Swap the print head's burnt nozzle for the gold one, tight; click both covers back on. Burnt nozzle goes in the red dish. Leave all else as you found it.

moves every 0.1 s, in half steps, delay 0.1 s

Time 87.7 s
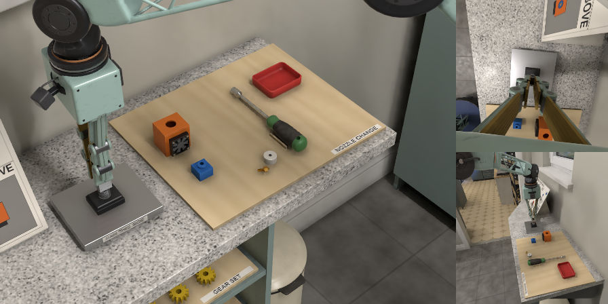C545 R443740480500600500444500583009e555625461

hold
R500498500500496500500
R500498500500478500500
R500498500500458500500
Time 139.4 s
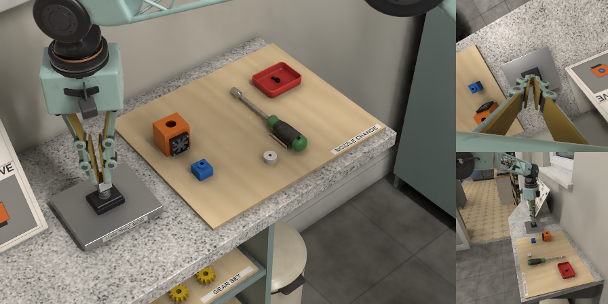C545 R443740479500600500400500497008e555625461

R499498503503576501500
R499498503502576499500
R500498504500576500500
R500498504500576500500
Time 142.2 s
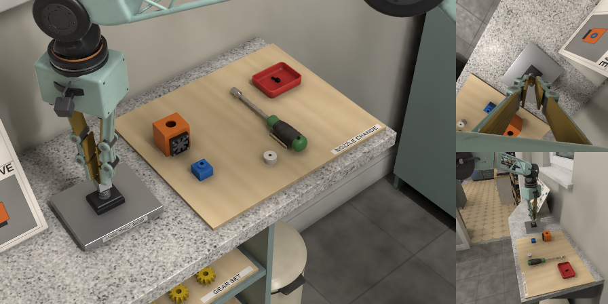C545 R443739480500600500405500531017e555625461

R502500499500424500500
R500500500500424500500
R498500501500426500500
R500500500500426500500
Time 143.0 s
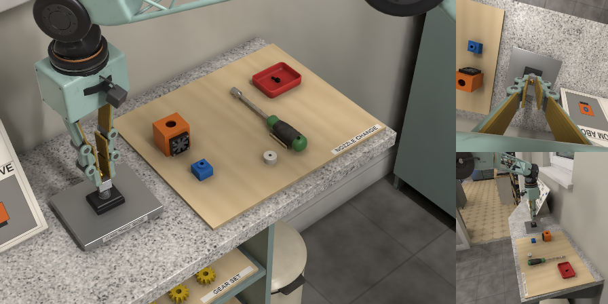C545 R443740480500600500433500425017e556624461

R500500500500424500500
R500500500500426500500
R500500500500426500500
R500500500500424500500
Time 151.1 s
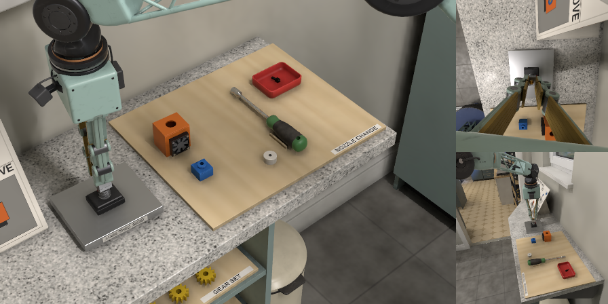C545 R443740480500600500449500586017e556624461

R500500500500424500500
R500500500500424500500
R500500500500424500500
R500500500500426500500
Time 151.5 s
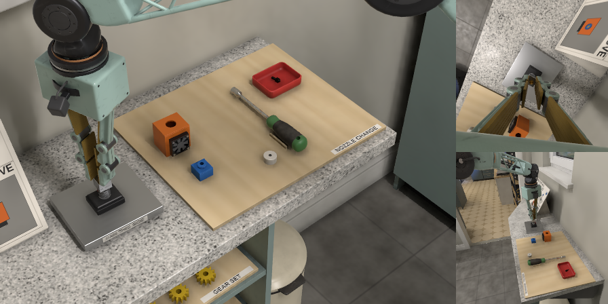C545 R443740480500600500410500543017e556624461

R500500500500426500500
R500500500500424500500
R500500500500424500500
R500500500500426500500
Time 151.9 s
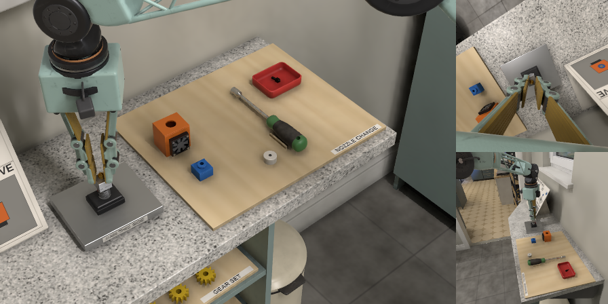C545 R443740480500600500401500487017e556624461

R500500500500426500500
R500500500500424500500
R500500500500424500500
R500500500500426500500
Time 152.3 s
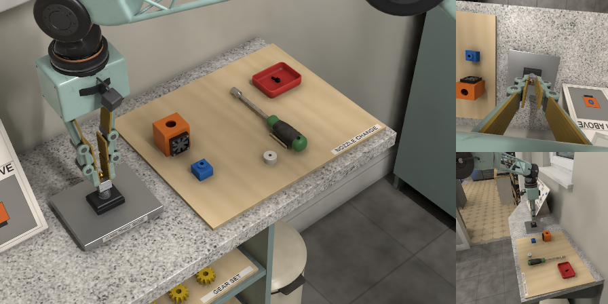C545 R443740480500600500424500435017e556624461

R500500500500426500500
R500500500500424500500
R500500500500424500500
R500500500500426500500
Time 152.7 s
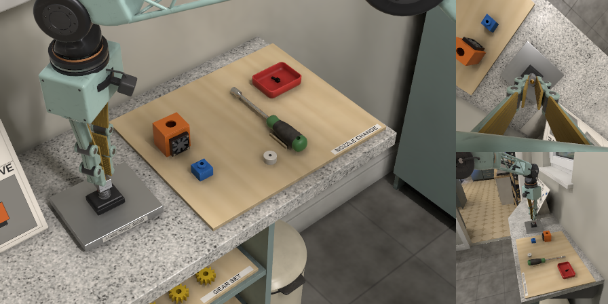C545 R443740480500600500471500404017e556624461

R500500500500426500500
R500500500500424500500
R500500500500424500500
R500500500500424500500
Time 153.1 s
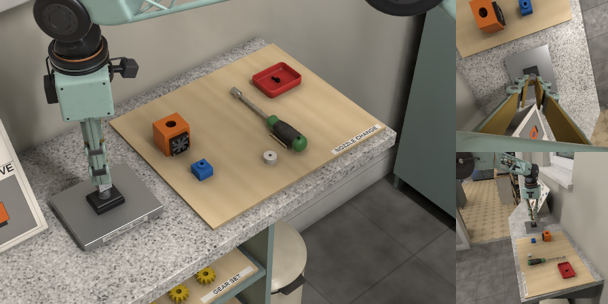C545 R443740480500600500528500404017e556624461

R500500500500424500500
R500500500500426500500
R500500500500426500500
R500500500500424500500
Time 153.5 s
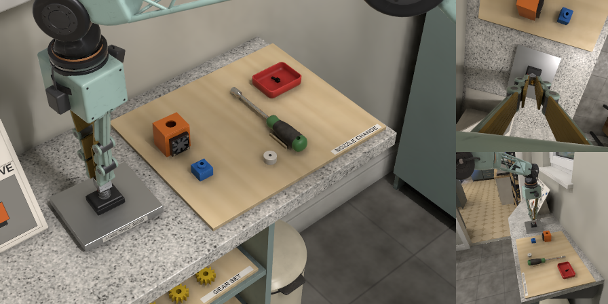C545 R443739480500600500576500435017e555625461

R500500500500424500500
R500500500500426500500
R500500500500426500500
R502500499500424500500
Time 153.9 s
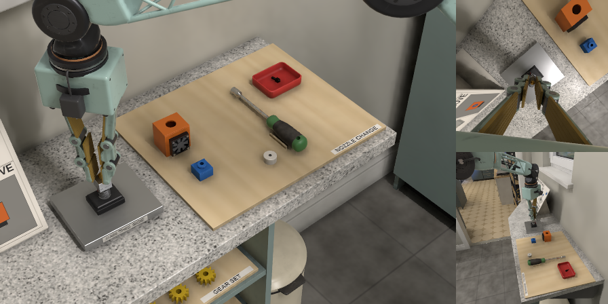C545 R443739480500600500599500487017e555625461

R500500500500424500500
R500500500500428500500
R500500500500442500500
R500500500500458500500
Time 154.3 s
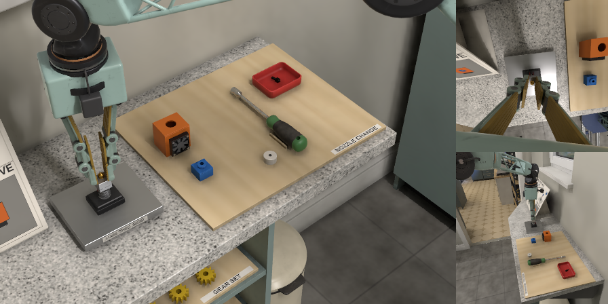C545 R443739480500600500591500542017e555625461

R500500500500478500500
hold
hold
R500500500500500500483
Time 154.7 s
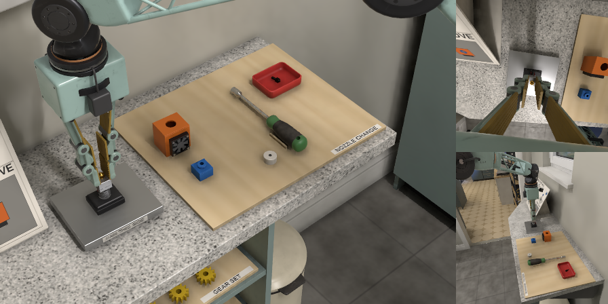C545 R443740480500600500580500560017e555625461

hold
hold
hold
R500500500500504500500
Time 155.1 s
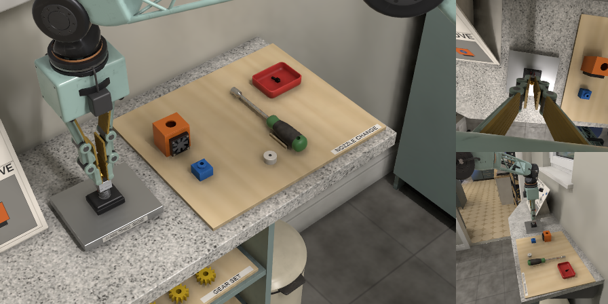C545 R443740480500600500580500560009e555625461

R500500500500522500500
R500500500500542500500
R500500500500558500500
R500500500500570500500
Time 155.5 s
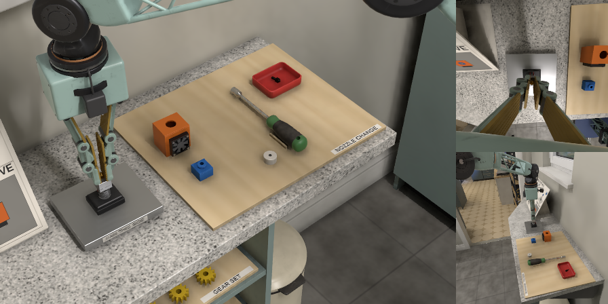C545 R443740480500600500591500541008e555625461

R499500498500574500500
R499500498500576500500
R497500499500576500500
R497500499500574500500
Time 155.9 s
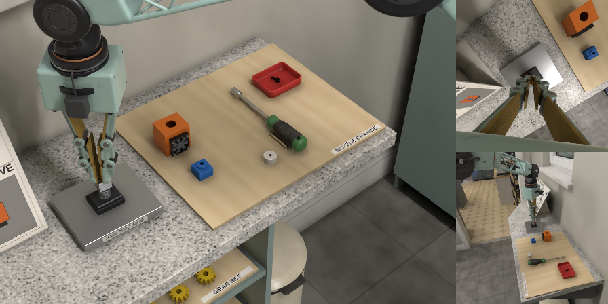C545 R443740480500600500599500485008e555625461

R497500499500574500500
R497500499500576500500
R497500499500576500500
R497500499501574502500
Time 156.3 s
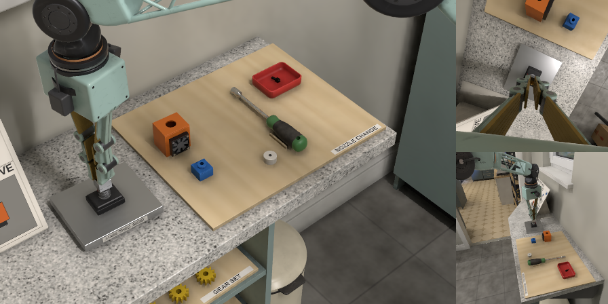C545 R443740480501600500575499433008e555625461

R497500499501574502500
R496500500500576500500
R496498500500576500500
R496498500500576500500
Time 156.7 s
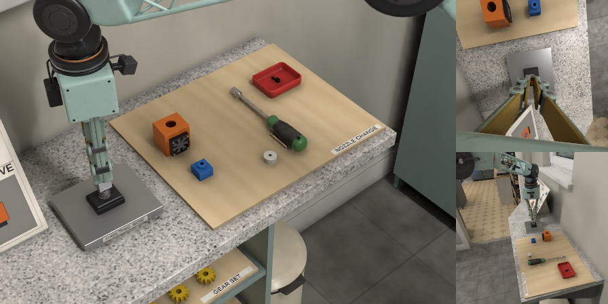C545 R443740480501600500526500404008e555625461

R496498501501574502500
R496498501501574502500
R496498501501576502500
R496498501501576502500
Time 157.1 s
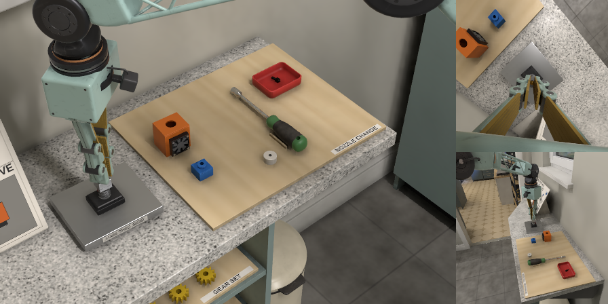C545 R443740480501600500470500405008e555625461

R496498501501574502500
R496498501500576500500
R496498501500576500500
R497498503501574502500
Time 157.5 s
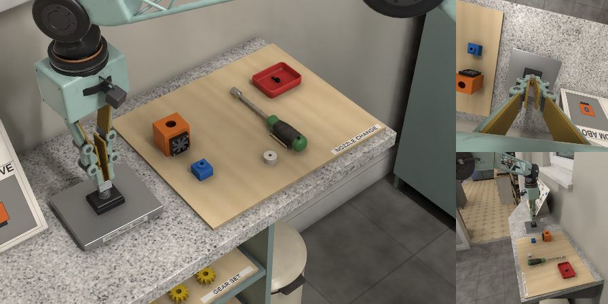C545 R443740480501600499422500437008e555625461

R497498503503574501500
R497498503502576499500
R497498503500576500500
R499498503501576502500
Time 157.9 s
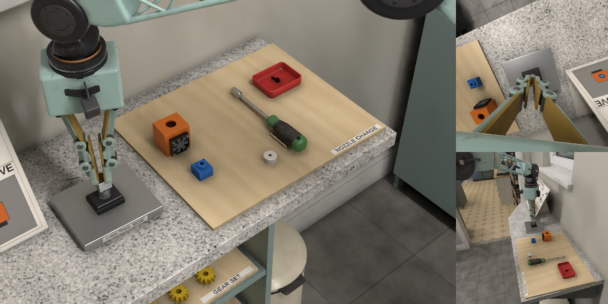C545 R443740480501600500401501489008e555625461

R499498503503574501500
R499498503502574499500
R499498503500576500500
R499498503501576502500
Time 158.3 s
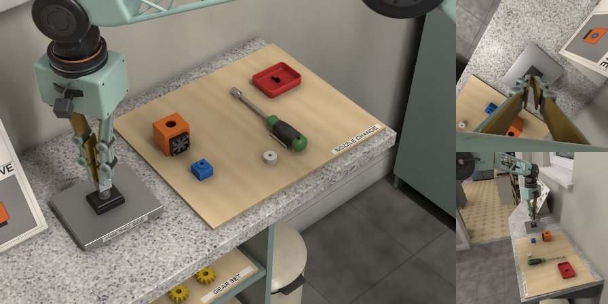C545 R443740480501600500411501545008e555625461

R499498503502576499500
R499498503502574499500
R499498503500574500500
R501498502501572502500
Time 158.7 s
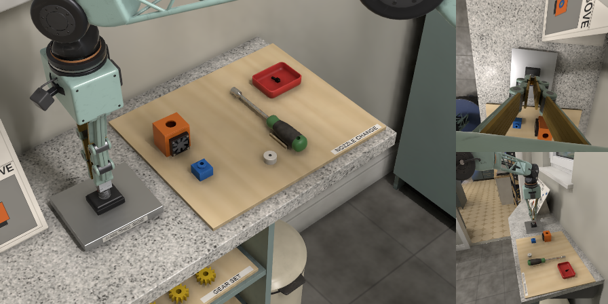C545 R443740480501600500449500586008e555625461

R501498502500560500500
R501498502502542499500
R501498502502522499500
hold
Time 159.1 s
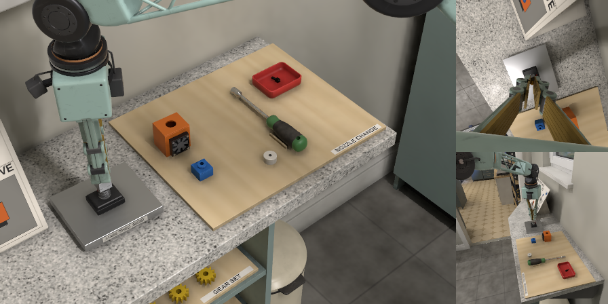C545 R443740480500600500487500599008e555625461

R501498502500502500500
hold
hold
R501498502500498500510
R501498502500498500508
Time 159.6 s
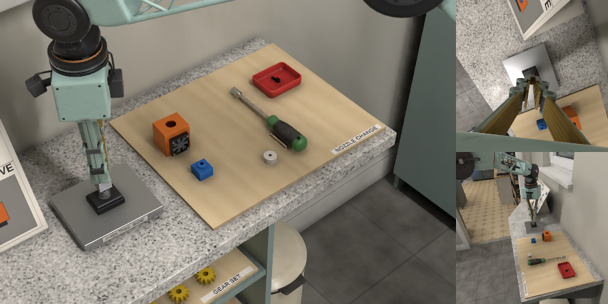C545 R443740480500600500489500599008e555625461

hold
hold
R499500498500496500500
R499500498500478500500
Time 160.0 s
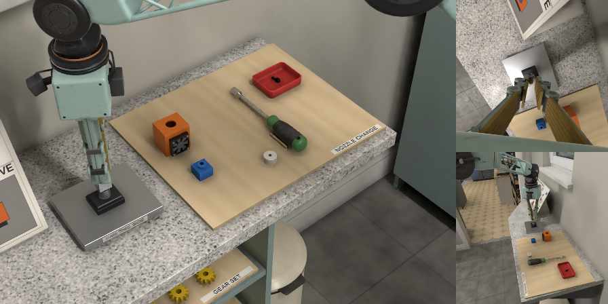C545 R443739480500600500488500599017e555625461

R500500500500458500500
R500500500500442500500
R500500500500430500500
R500500500500424500500
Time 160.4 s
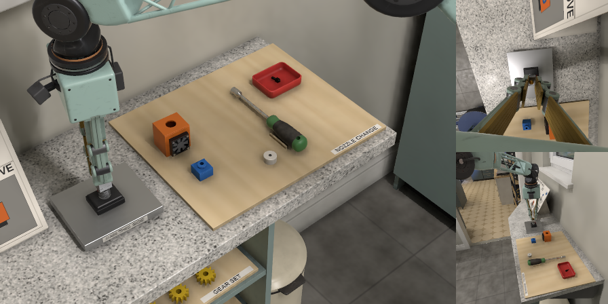C545 R443739480500600500455500589017e555625461

R500500500500424500500
R500500500500424500500
R500500500500424500500
R500500500500424500500
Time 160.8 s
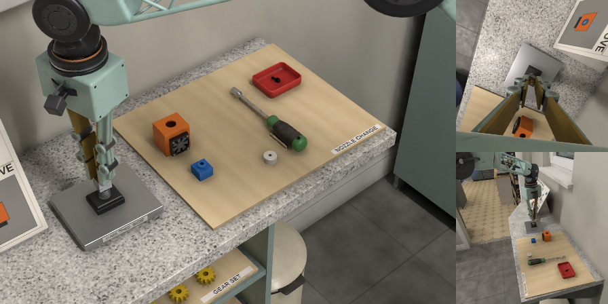C545 R443739480500600500413500550017e555625461

R500500500500426500500
R500500500500426500500
R500500500500424500500
R500500500500424500500
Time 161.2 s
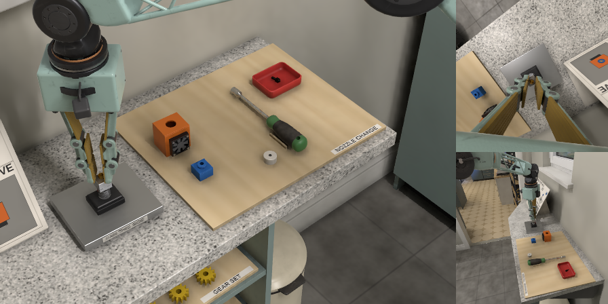C545 R443739480500600500400500495017e556624461

R500500500500426500500
R500500500500426500500
R500500500500424500500
R500500500500424500500
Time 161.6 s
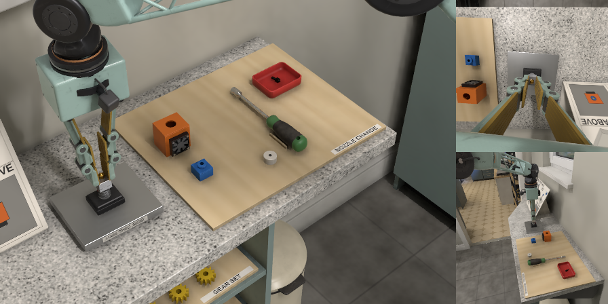C545 R443740480500600500419500441017e556624461

R500500500500426500500
R500500500499426498500
R500500500500424500500
R500502500500424500500
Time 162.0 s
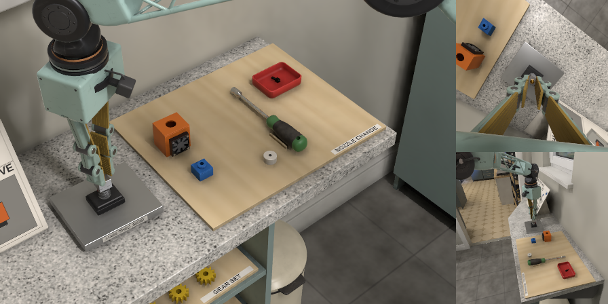C545 R443739480500600500464500407017e555625461

R502500499500426500500
R500500500500426500500
R500498500500424500500
R500500500500424500500
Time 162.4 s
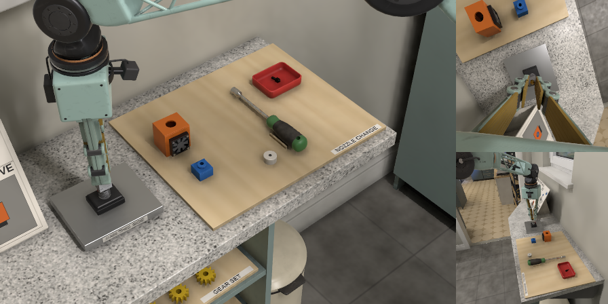C545 R443740480500600500521500402017e556624461

R500502500500426500500
R500500500500426500500
R500498500500424500500
R500500500500424500500
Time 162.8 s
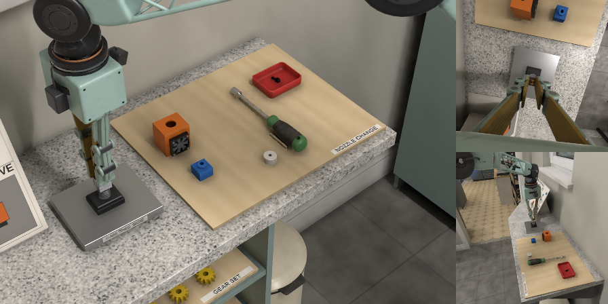C545 R443740480500600500571500430017e556624461

R500500500500426500500
R500500500500424500500
R500500500500424500500
R500500500500426500500
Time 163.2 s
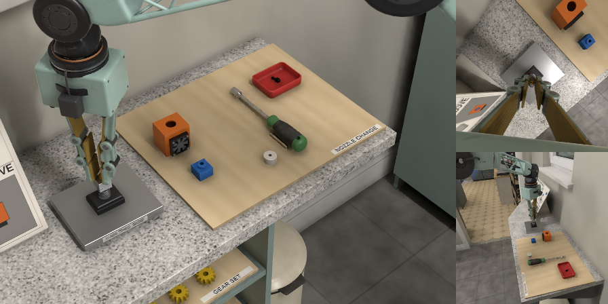C545 R443739480500600500598500480017e556624461

R500500500500426500500
R500500500500424500500
R500500500500426500500
R500500500500442500500
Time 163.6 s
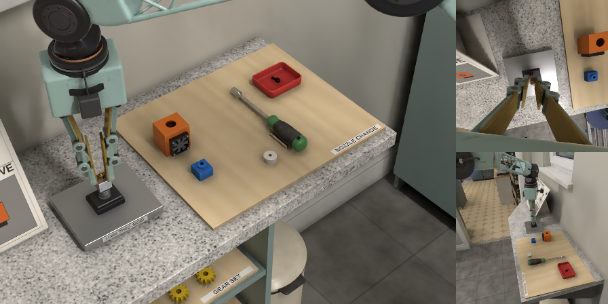C545 R443740480500600500593500537017e556624461

R500500500500458500500
R500500500500478500500
hold
hold
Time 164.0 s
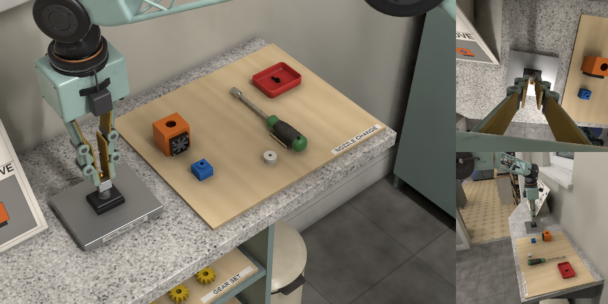C545 R443740480500600500580500560017e556624461

R500500500500500500483
hold
hold
hold
R500500500498504501500
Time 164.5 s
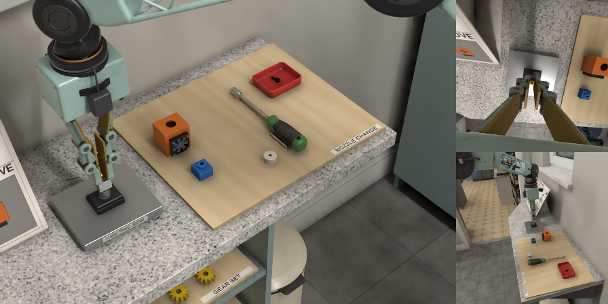C545 R443740480500600500580500560009e555625461

R500500500500522500500
R500500500500542500500
R500500500500558500500
R500500500500570500500
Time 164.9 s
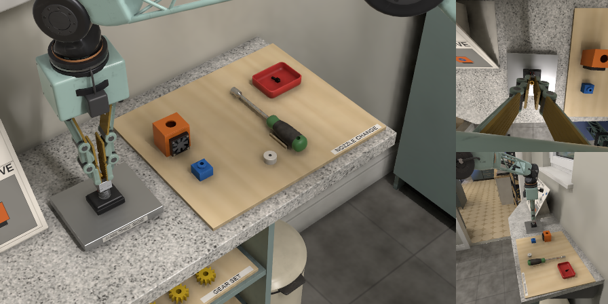C545 R443740480500600500589500546008e556624461

R499500498500576500500
R499500498500576500500
R497500499500574500500
R497500499500574500500
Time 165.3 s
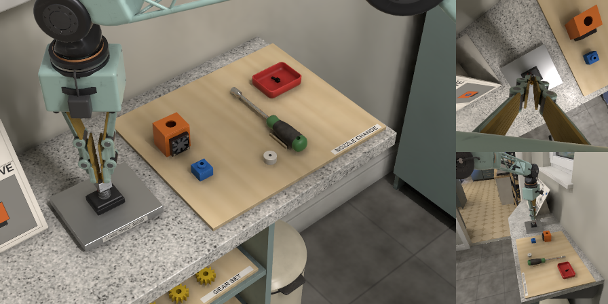C545 R443740480500600500600500492008e556624461

R497500499500576500500
R497500499500576500500
R497500499500574500500
R497500499500576500500
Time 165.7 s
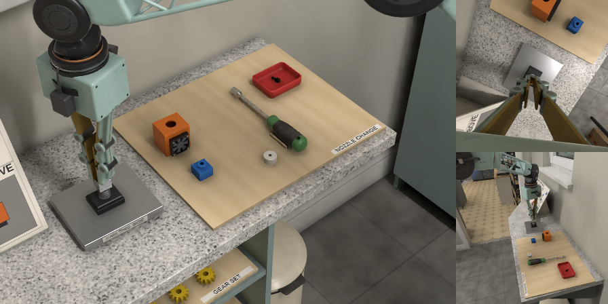C545 R443740480500600500580500440008e555625461

R497500499501576502500
R496500500501574502500
R496500500500576500500
R496500500500576500500
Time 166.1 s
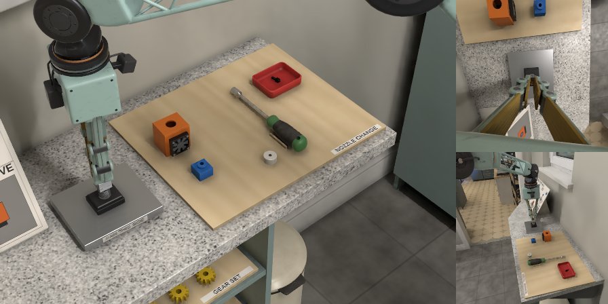C545 R443740480500600500534500406008e556624461

R496500501501574502500
R496500501501574502500
R496500501501576502500
R496498501501576502500
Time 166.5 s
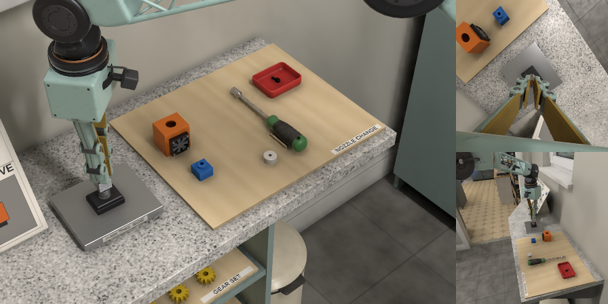C545 R443740480501600500477500403008e555625461

R496498501501574502500
R496498501500574500500
R496498501501576502500
R497498503501576502500
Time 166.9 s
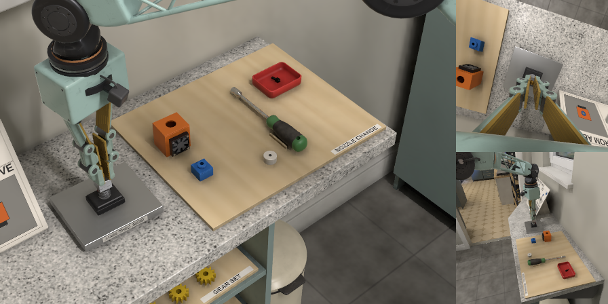C545 R443740480501600500428501431008e555625461

R497498503501576502500
R497498503500574500500
R497498503500574500500
R499498503500576500500
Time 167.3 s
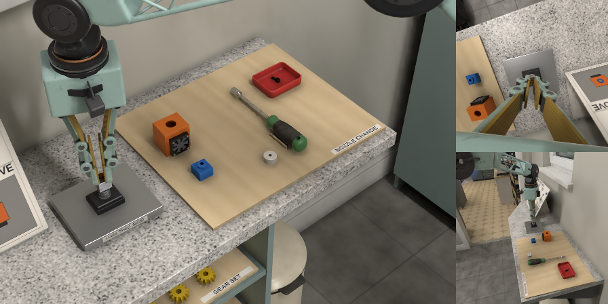C545 R443740480500600500402500481008e555625461

R499498503503576501500
R499498503503574501500
R499498503502574499500
R499498503500576500500
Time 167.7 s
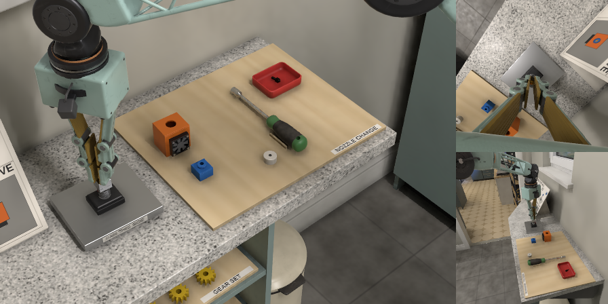C545 R443740480500600500407500538008e556624461

R499498503500576500500
R499498503500576500500
R499498503500574500500
R501498502503572501500
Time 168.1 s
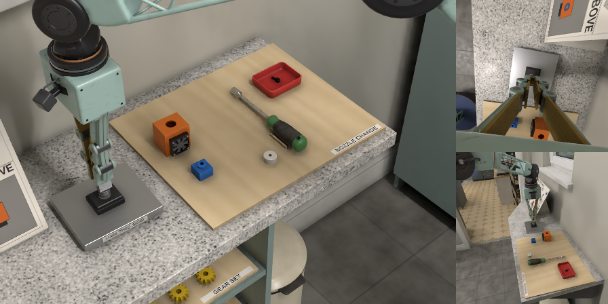C545 R443740480500600500444501583008e555625461

R501498502502560499500
R501498502500542500500
R501498502500522500500
hold
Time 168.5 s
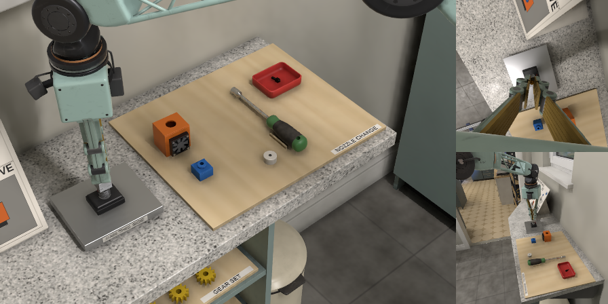C545 R443740480500600500485500599008e555625461

hold
R501498502500500500510
R501498502500500500508
hold
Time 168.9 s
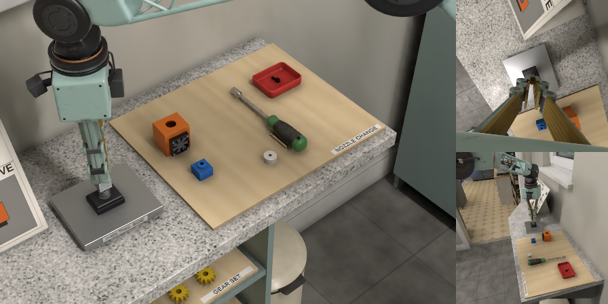C545 R443740480500600500488500599008e556624461

hold
R499500498500496500500
R499500498500478500500
R500500500500458500500
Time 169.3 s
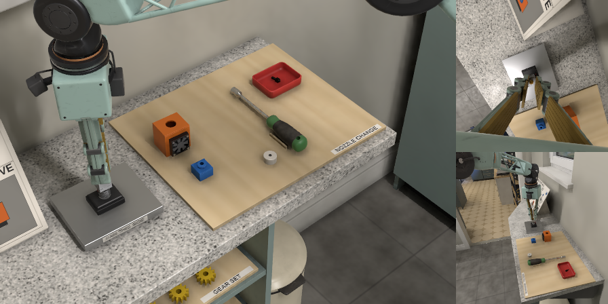C545 R443739480500600500487500599017e556624461

R500500500500440500500
R500502500500430500500
R500500500500426500500
R500500500500424500500
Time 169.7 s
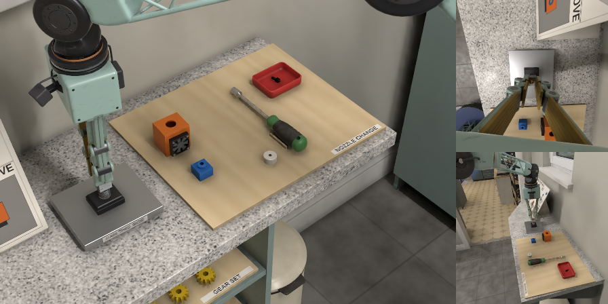C545 R443740480500600500448500585017e556624461

R500500500500424500500
R500500500500424500500
R500500500500426500500
R500500500500426500500
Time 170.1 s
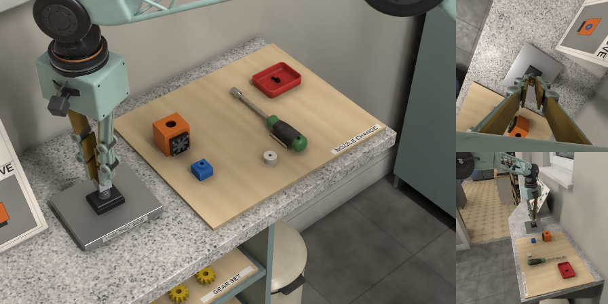C545 R443740480500600500410500543017e556624461

R500500500500424500500
R500500500500424500500
R500500500500426500500
R500500500500424500500
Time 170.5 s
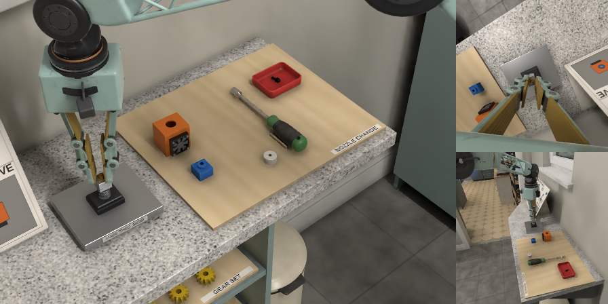C545 R443740480500600500401500487017e556624461

R500500500500424500500
R500500500500426500500
R500500500500424500500
R500500500500424500500
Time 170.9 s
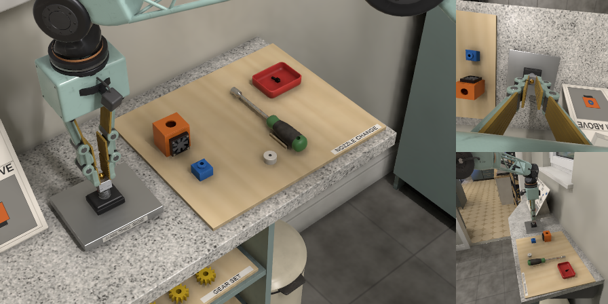C545 R443740480500600500424500435017e556624461

R500500500500426500500
R500500500500426500500
R500500500500424500500
R500500500500424500500
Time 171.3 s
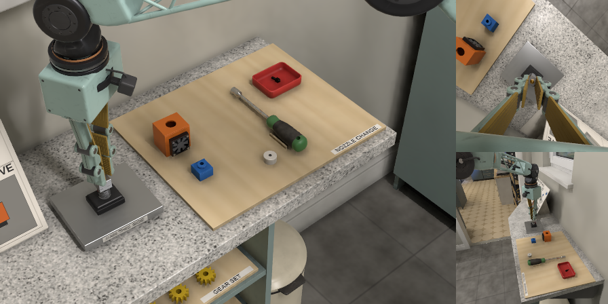C545 R443740480500600500471500404017e556624461

R500500500500426500500
R500500500500426500500
R500500500500424500500
R500500500500424500500
